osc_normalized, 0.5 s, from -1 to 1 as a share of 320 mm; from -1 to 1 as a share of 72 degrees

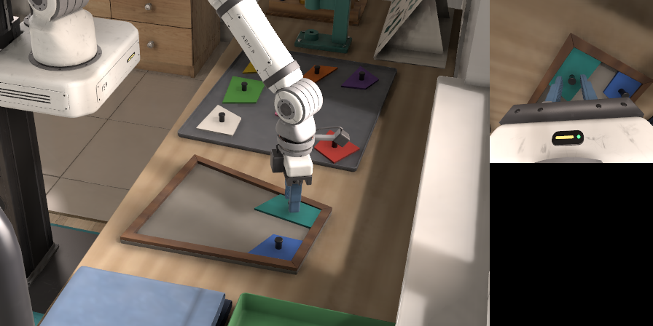R 656 -245 38, 0 0 -100, 39 -92 0, 34. Base. Camera 897 -1498 984, -22 80 -56, 96 27 1

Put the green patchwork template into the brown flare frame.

[-0.125, 0.244, 0.130, 0.001, -0.003, -0.076, 0.37, 0.000, 0.000, 0.000]
